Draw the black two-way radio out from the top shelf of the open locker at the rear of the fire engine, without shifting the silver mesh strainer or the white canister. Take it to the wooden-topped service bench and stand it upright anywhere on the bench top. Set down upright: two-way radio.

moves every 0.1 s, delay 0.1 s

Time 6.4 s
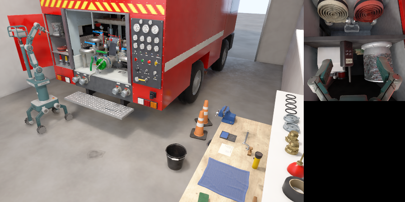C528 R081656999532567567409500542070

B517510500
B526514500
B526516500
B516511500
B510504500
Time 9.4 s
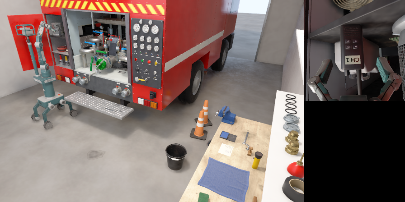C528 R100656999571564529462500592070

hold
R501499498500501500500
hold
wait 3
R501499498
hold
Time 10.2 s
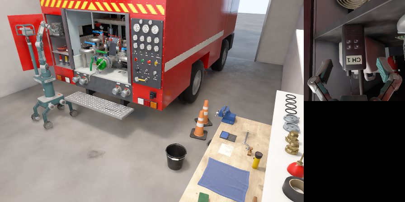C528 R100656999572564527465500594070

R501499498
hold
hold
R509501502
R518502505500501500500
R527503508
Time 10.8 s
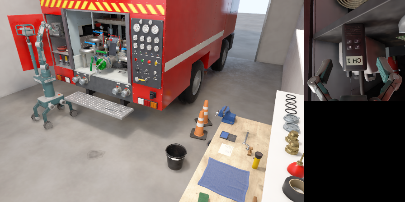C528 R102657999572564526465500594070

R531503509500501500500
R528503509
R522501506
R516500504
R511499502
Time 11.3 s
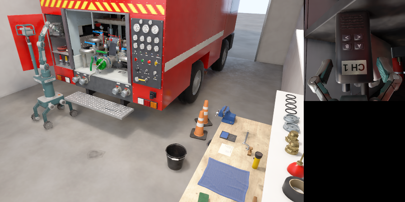C528 R117659999572565525466500594070

R506499501
hold
hold
R500498498501501500460
R500498498501501500460
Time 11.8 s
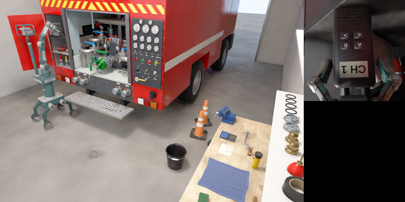C528 R118659999572564525467500594070

R500499499500500500460
R501499499500500500460
R501499499500500500490
R501499499500500500490
R501499499500500500490
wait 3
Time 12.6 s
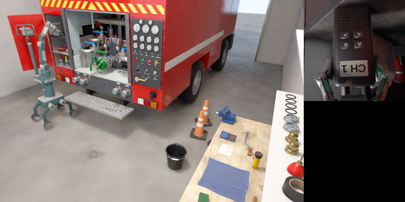C528 R118659999572564525467500594058

hold
R499491498
R495484497
R482486492
R467491486
R457494479500499500500
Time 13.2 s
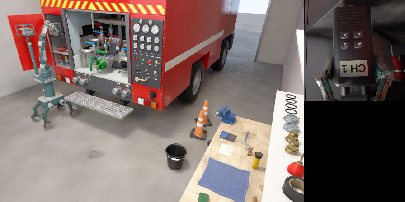C528 R110654999573564525467500594058

R456500477500497501500
R466512475499494502500
R479525476499491504500
R490538483499489504500
R497547491498488504500
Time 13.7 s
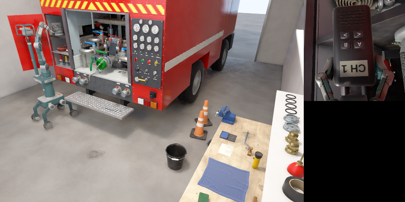C528 R095662999568566532458500591058

R500553496498488504500
R501553497498488503500
R501553498498488503500
R501552499498488503500
R501552499499488502500
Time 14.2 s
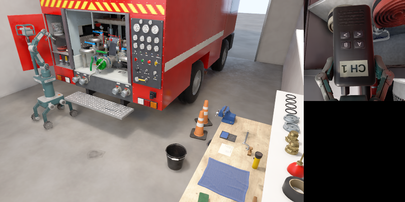C528 R095694999554571544437500578058

R502552498499488502500
R502552498498488502500
R502552498497488502500
R501552498498491502500
R502552498498494502500
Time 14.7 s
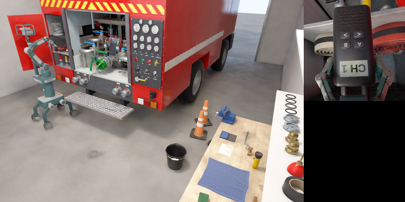C528 R096720999542574552423500563058

R502552498498497502500
R502550498498499502500
R501542498498500501500
R501531498498500501500
R501517499
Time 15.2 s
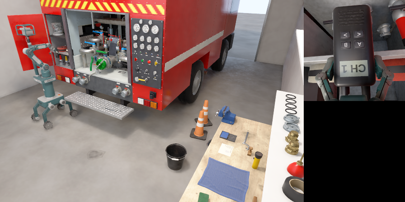C528 R096748999538577551420500560058

R501505499
hold
hold
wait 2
R501498500
R500498501
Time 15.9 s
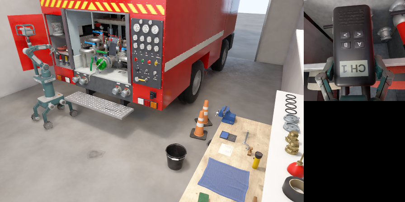C528 R097750999538578550420500560058

hold
hold
hold
B498499500
B490498500
B478496500
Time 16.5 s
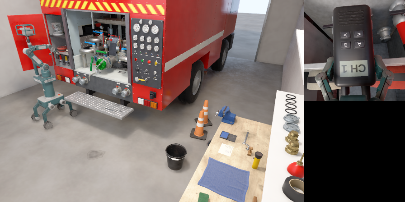C528 R096750999538578550420500560058

B465494500
B455492500
B446490501
B441489501
B438488500
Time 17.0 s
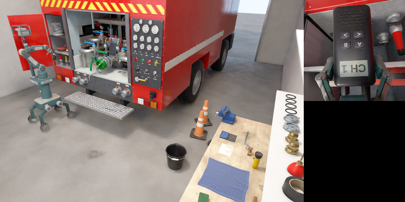C528 R087750999538578550420500560058

B438488500
B441489501
B447490501
B454492500
B464494500
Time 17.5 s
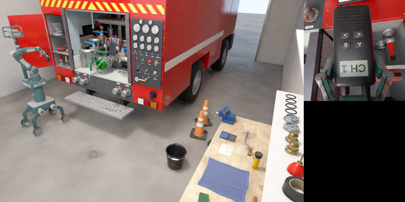C528 R073750999538578551420500560058

B476496500
B489498500
B494496498
B488488492
B475478485
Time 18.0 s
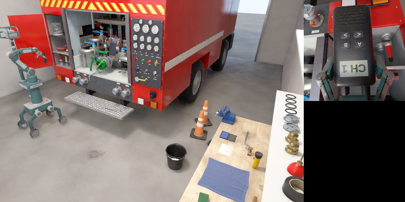C528 R068750999538578550420500561058

B464469479
B458463476
B455462474
B457465475
B463470478
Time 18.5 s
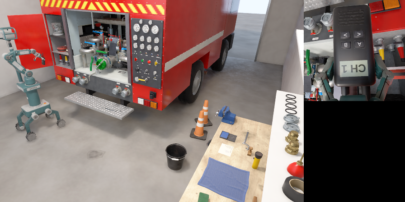C528 R075750999542578547426499567058

B473478484
B484488490
B495495495
B501490495
B503477490
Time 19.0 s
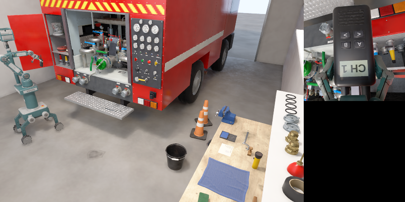C528 R077750999544578545429500570058

B501461484
B500448479
B500440475
B500438473
B500440473
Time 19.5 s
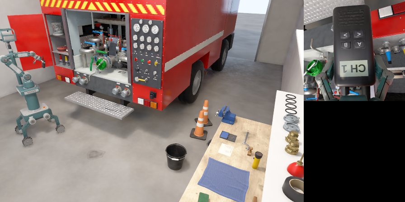C528 R094750999547578542433500575058

B500445475
B500452478
B500462482
B500474487
B500488494
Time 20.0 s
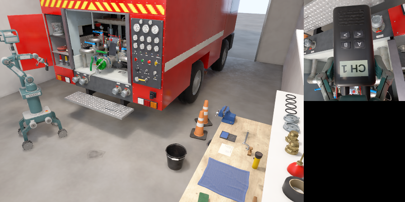C528 R119750994550578538440499580058

B501496498
B504496497
B509490494
B513483492
B516476489
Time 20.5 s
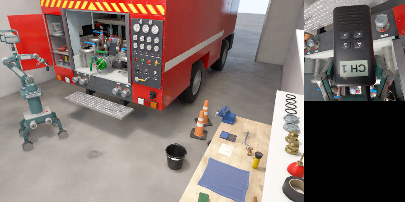C528 R124750992551578536442500581058

B519471486
B523468484
B527465481
B529462479
B531458477
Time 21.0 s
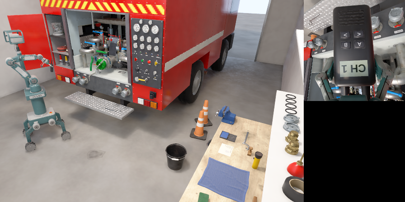C528 R146750980553578533447500585058

B534455475
B536451474
B538448472
B540445471
B542444470
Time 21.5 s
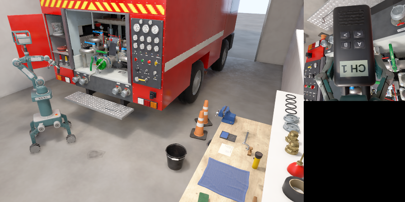C528 R180750961556578528456500590058

B542442469
B542441468
B543441468
B543441468
B543441469
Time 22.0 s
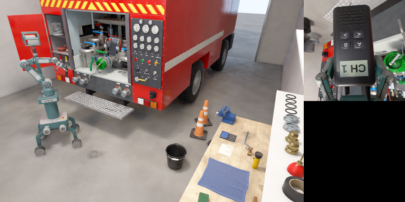C528 R214750937559578522466500594058

B542442469
B541443470
B540445470
B539447472
B537450473
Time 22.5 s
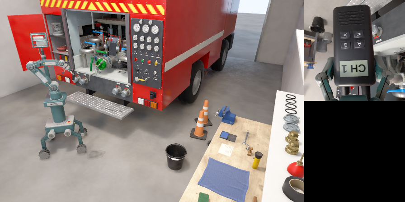C528 R252750903561578514478500598058

B534453475
B532457476
B530460478
B527464481
B524468483
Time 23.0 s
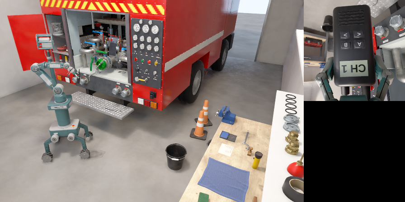C528 R275750876562578509487500599058

B520473485
B516478488
B513483491
B509488493
B506493496
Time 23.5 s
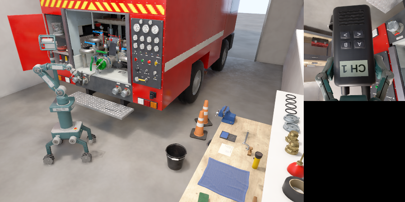C528 R287750861563578506491499600058

hold
B504499498
B509497496
B516494493
B522490491
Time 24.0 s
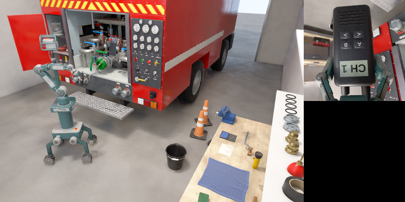C528 R289750860563578505492500600058

B527488488
B532486485
B538485483
B543483481
B547482479
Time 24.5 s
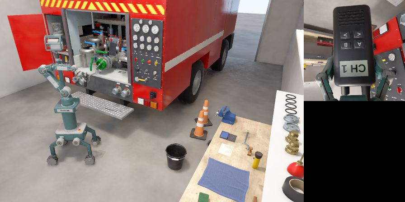C528 R305750851563578502497500600058

B550480477
B554478475
B558476474
B560474473
B563473471
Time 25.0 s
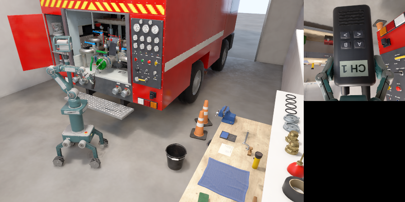C528 R337750831563578496507500600058

B565473470
B567472470
B567472469
B567472469
B567472469
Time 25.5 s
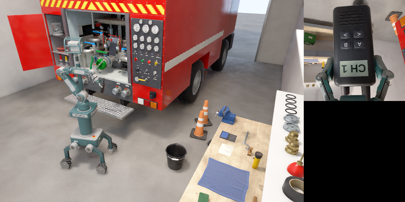C528 R367750806562578489517500598058

B567472470
B567472470
B565472470
B563474471
B560475473
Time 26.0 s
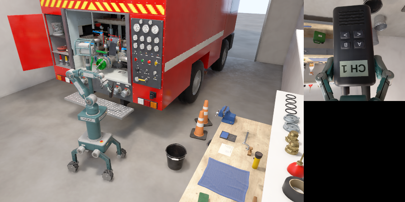C528 R400750773560578482530500595058

B557476474
B553478476
B549480477
B545482479
B541483481
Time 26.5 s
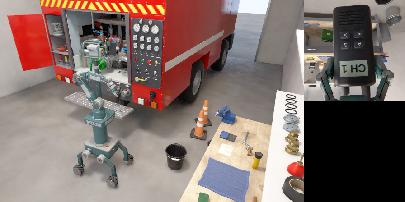C528 R420750748558578477538500593058

B536485484
B531487486
B526490489
B520493491
B514495493
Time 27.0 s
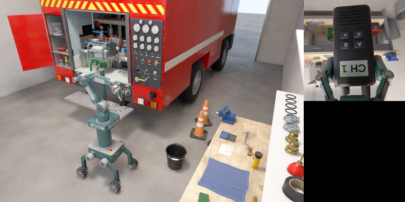C528 R434750728557578473543500590058

B508497496
B504498499
B504499500
B509499500
B516499500
